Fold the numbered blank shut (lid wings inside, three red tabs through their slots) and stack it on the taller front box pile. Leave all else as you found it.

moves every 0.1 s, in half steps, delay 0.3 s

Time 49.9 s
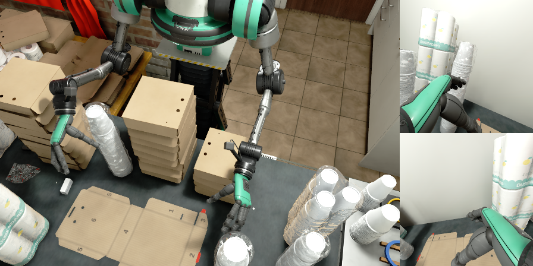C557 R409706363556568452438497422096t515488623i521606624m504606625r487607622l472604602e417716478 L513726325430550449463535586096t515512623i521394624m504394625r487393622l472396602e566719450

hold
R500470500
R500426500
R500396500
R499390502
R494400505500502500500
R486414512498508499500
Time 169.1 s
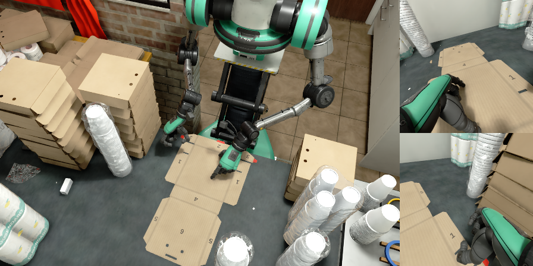C557 R475779417519590461402513483024t516520606i517574608m506544574r490540566l478539560e484752524 L516794400459590513532501595069t514512622i515400625m506457574r490460566l479461560e620745456

Lt497495501
Lt499495501i498509502
L505518504
hold
L503516502
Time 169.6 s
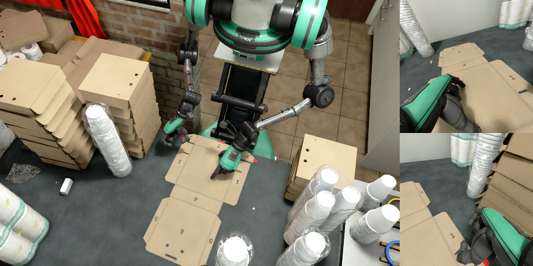C557 R475779417519590461402513483024t516520606i517574608m506544574r490540566l478539560e484752524 L516794400459590513532501595068t514511622i515401625m506457574r490460566l479461560e620745456

hold
hold
Li498507501
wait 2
Li498506501
hold
Li499505501
hold
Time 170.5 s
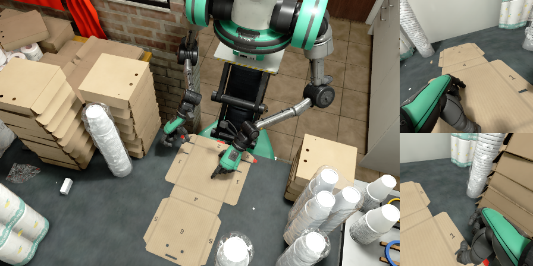C557 R475779417519590461402513483024t516520606i517574608m506544574r490540566l478539560e484752524 L516794400459590512532502595065t515510623i515402626m506457574r490460566l479461560e620745456

hold
Lt499497500i499504500
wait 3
Lt499497501
Li499506502
hold
Li499506501
hold
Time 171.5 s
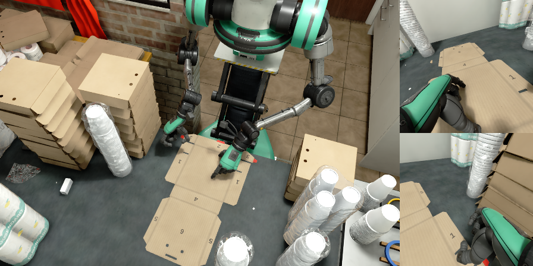C557 R475779417519590461402513483024t516520606i517574608m506544574r490540566l478539560e484752524 L516794400459590512532501595066t515510622i515402625m506457574r490460566l479461560e620745456

Lt499498500i499504500
hold
Li498504501
hold
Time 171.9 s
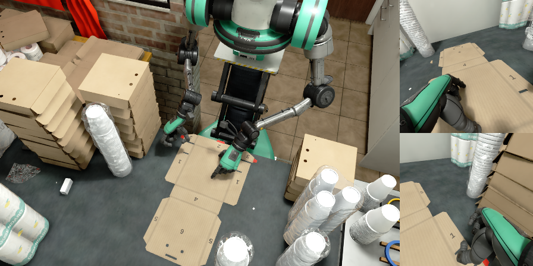C557 R475779417519590461402513483024t516520606i517574608m506544574r490540566l478539560e484752524 L516794400459590512532502595065t515510623i516402626m506457574r490460566l479461560e620745456

Li498505501
hold
Li499504500
hold
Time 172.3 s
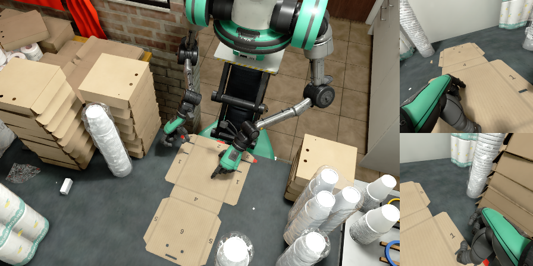C557 R475779417519590461402513483024t516520606i517574608m506544574r490540566l478539560e484752524 L516794400459590512532502595065t515510623i515402626m506457574r490460566l479461560e620745456

Li499503500
L503518502504498498500i498503501
L503518502503496500500i498504501
L503516502501494498500
L504516501502494497500
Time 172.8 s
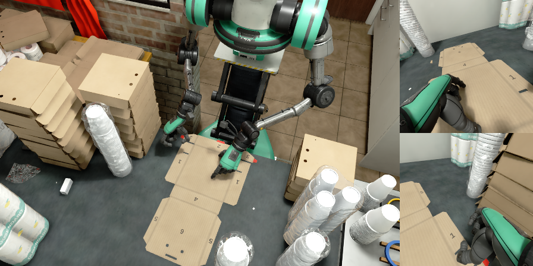C557 R475779417519590461402513483024t516520606i517574608m506544574r490540566l478539560e484752524 L516794400459590513532501595065t515510623i516402626m506457574r490460566l479461560e620745456

L506518502502494497500
L506518502501492498500
Li497503500
Li497502500
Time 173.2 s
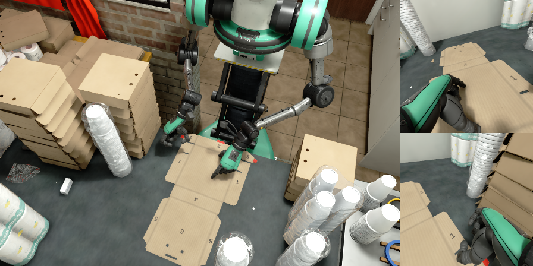C557 R475779417519590462402513483024t516520606i517574608m506544574r490540566l478539560e484752524 L517794400458590512529501596065t515509623i516403626m506457574r490460566l479461560e620746457

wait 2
Lt500499500
Li496502500
L504524501t501499500
L504528501
L505532504i496501499
L505534504i496500499
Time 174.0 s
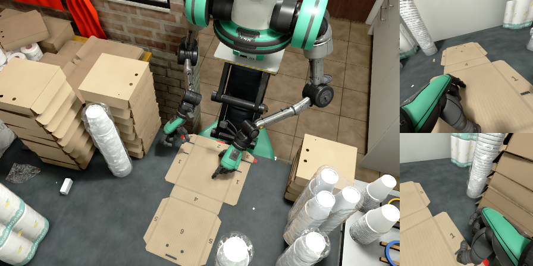C557 R475779417519590461402513483024t516520606i517574608m506544574r490540566l478539560e484752524 L517794400458590511528501596065t515510622i516403626m506457574r490460566l479461560e620746458

L505536504
hold
L505538504i496501500
hold
Li496502500
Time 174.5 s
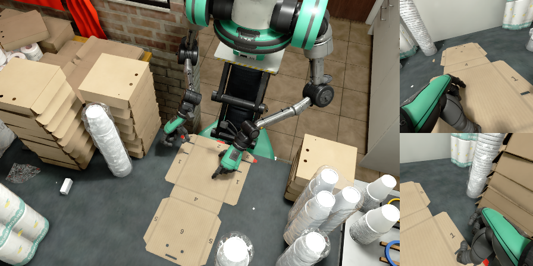C557 R475779418519590461402513483024t516520606i517574608m506544574r490540566l478539560e484752524 L517794400457590511528502596065t516510622i516403626m506457574r490460566l479461560e620746458

hold
hold
Li495502500
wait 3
Li495501499
hold
Li495500499
hold
Li494501500
hold
hold
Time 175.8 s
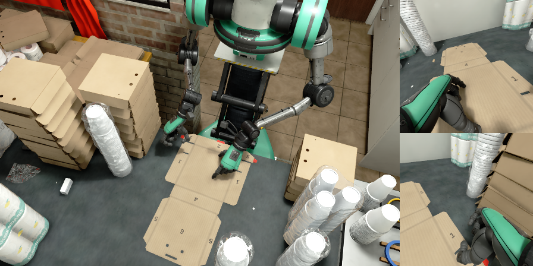C557 R475779418519590461402513483024t516520606i517574608m506544574r490540566l478539560e484752524 L517794400457590511529502596065t516510622i516403626m506457574r490460566l479461560e620746458

hold
Lt500498501i495500499
Li495499499
Li494498498
hold
Li494497498
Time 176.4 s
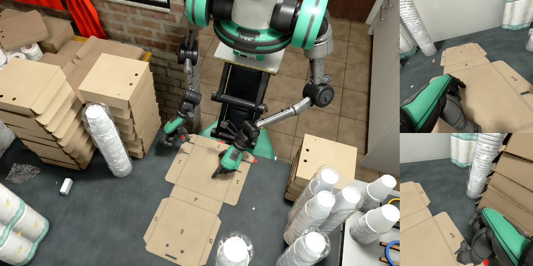C557 R475779418519590461402513483024t516520606i517574608m506544574r490540566l478539560e484752524 L517794400457590511529502596065t516510623i516403626m506457574r490460566l479461560e620746458

R498508496504502501500 L505538504
R500530500515504503500
R500550503524506505500e490496473 Li495498499
R500558503525508506500e481494469 Li495499499
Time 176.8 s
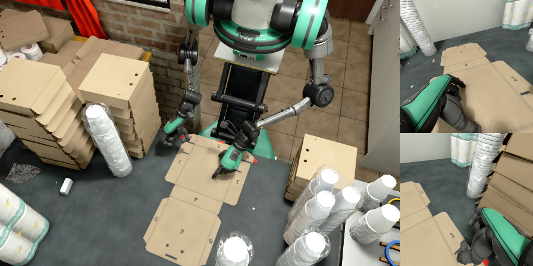C557 R475779418519590462402513483024t516520606i517574608m506544574r490540566l478539560e484752523 L517794400457590511529502596065t515510623i515403626m506457574r490460566l479461560e620746458

R496558502521506505500e489496472
R497554500513504502500
R498544499 Li495499499
R500524497 Li495500499
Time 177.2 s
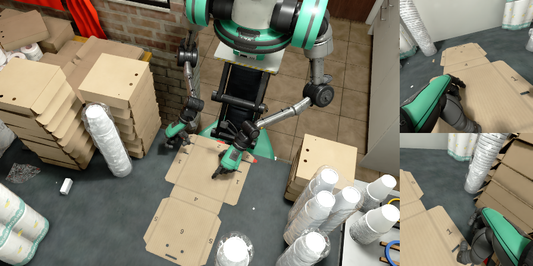C557 R475789419513596475401511489024t516520606i517574608m506544574r490540566l478539560e482751518 L517794400457590511529502596065t515510623i515403626m506457574r490460566l479461560e620746458

hold
Li495501500
hold
R498502496 Lt499498500i495502500
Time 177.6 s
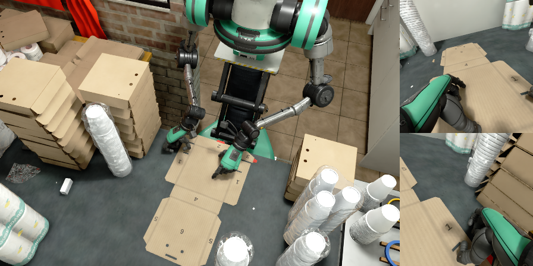C557 R475796420513597478401511491024t516520606i517574608m506544574r490540566l478539560e483751518 L517794400457590511529502596065t515510623i515403625m506457574r490460566l479461560e620746458

hold
R498502493 Li495501499
R496504489 Lt499497501
hold
Li495502500
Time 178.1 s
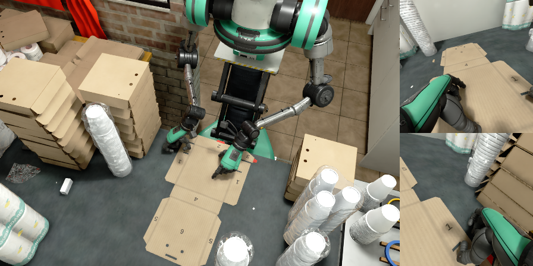C557 R475796420513597478401511491024t516520606i517574608m506544574r490540566l478539560e483751517 L517794400457590511529502596065t515510623i515403626m506457574r490460566l479461560e620746458

L506538505504496495500i495503500
hold
Li495502500
Lt499497500
R498504496
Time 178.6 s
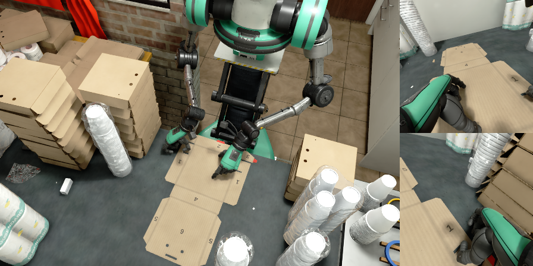C557 R475796419513597478401511491024t516520606i517574608m506544574r490540566l478539560e483751517 L517794400457590511528502596065t515510623i515404626m506457574r490460566l479461560e620746458

R498508496
R498510496 L505538504t500497501
R500510497
R500512497 Li496502500
R498512496 Li496501499
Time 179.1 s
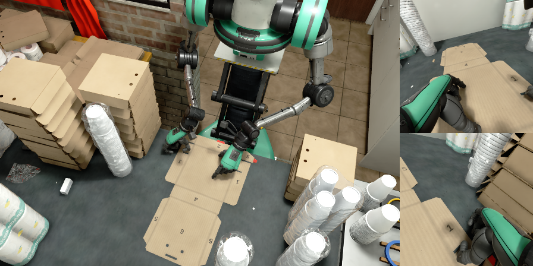C557 R475797419513597478401511491024t516520606i517574608m506544574r490540566l478539560e483751517 L517794400457590511529502596065t515510623i515403626m506457574r490460566l479461560e620746458

R497512498 Lt499497500i495500499
R497512498
R500502497
R500500497 Lt499497501
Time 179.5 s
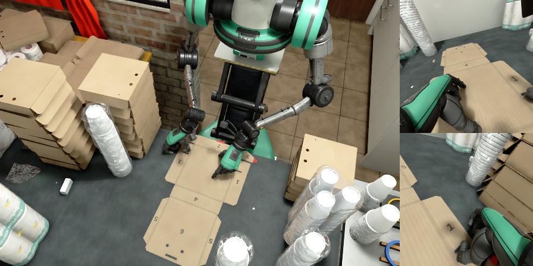C557 R475799419513597478401511491023t516520606i517573607m506544574r490540566l478539560e484751517 L517794400457590511528502596065t516510623i515404626m506457574r490460566l479461560e620746458

Ri499501501
Li496501500
hold
Ri500501500
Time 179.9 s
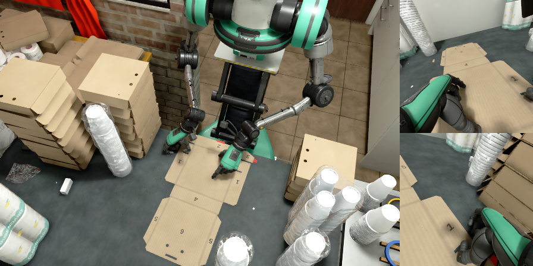C557 R475799419513597478401511491024t516520606i517573608m506544574r490540566l478539560e484752517 L517794400457590511528502596065t515510623i515404626m506457574r490460566l479461560e620746458

Lt499498500
hold
R502504494 Li495499499
R508504493e491498496 Lt499497501
R510502493e485496494 Li495498499
R508504493e486496492 Lt500497501
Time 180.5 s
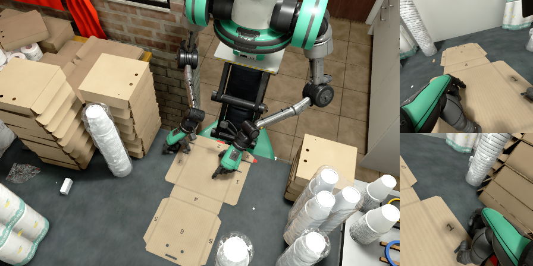C557 R475799419513597478401511491024t516520606i516574607m506544574r490540566l478539560e484752517 L517794400457590511528502596065t515510623i515403626m506457574r490460566l479461560e620746458

R509504492e495498494 Li495497498
R509504492 Lt500498500
R510504493 Li496496498
R510504493 Li495496498
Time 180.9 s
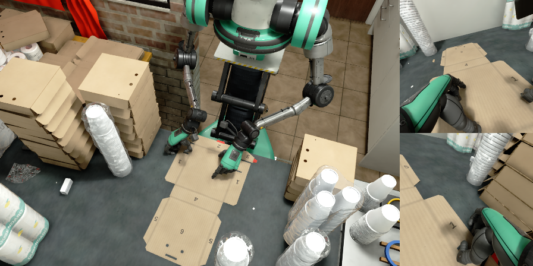C557 R477799418512597478401511491024t516520606i516574607m506544574r490540566l478539560e481751515 L517794400458590511528502596065t515510623i515403626m506457574r490460566l479461560e620746458

R509504492 Lt499497501
R509504492
R509504492i500497500 Lt500497501i496498499
Lt500498500i496499499
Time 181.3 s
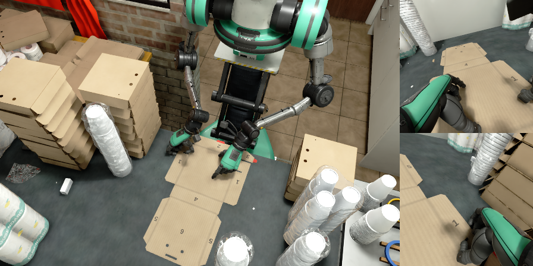C557 R479799417512597478401511491025t516520606i516576607m506544574r490540566l478539560e483751514 L517794400458590511529501596065t515509623i515402625m506457574r490460566l479461560e620746458

R499502494500500500500i500495500
R498504496i500494500 Li496500500
R499504494501498498500 Lt500498500i496500500
Ri500494499 Li496502500
Li496501499
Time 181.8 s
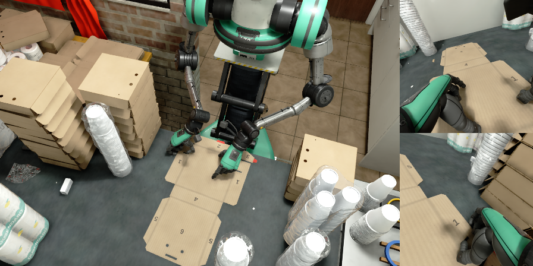C557 R479798417512597478401510492025t516520606i516577608m506544574r490540566l478539560e483751514 L517794400458590511529501596065t515510623i515402625m506457574r490460566l479461560e620746458

Ri501494499 Li496501500
Ri501494499
Ri501494499 Li496502500
Ri501493499
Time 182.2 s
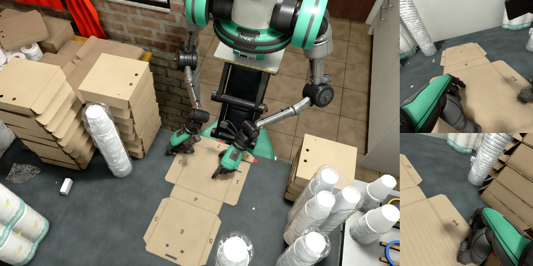C557 R479798417512597478401511492025t516520606i516575608m506544574r490540566l478539560e483751514 L517794400458590511529502596066t515510622i515402625m506457574r490460566l479461560e620746458

Li496501499
R505506494
R511508496500496497500i501493498
R515508496 Li496503501
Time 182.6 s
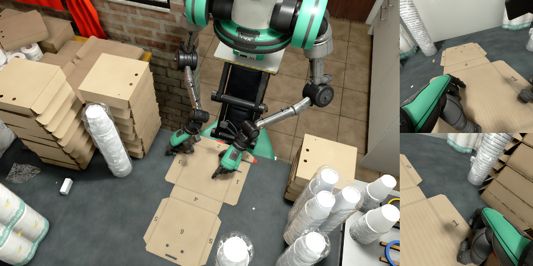C557 R479798417512597478401511492024t516520606i516575608m506544574r490540566l478539560e483751514 L517794400458590511529502596065t515510622i515403626m506457574r490460566l479461560e620746458

R515508496 Li497504501
R512508497501498498500 Li497503500
R512506497i501490498
R512504497 Li496502500
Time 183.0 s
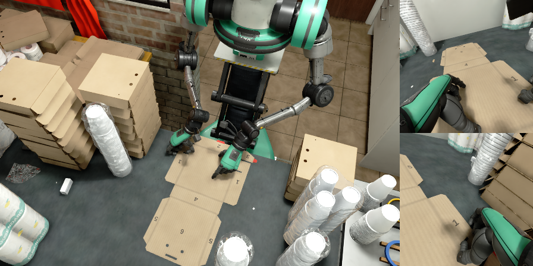C557 R479799417512597478401511491025t516520606i516577608m506544574r490540566l478539560e483751515 L517794400458590511528502596065t515510622i515403626m506457574r490460566l479461560e620746458

R514502495i501489498
R514500495i502488497
R514498495
R512496494i502486496 Li496501499
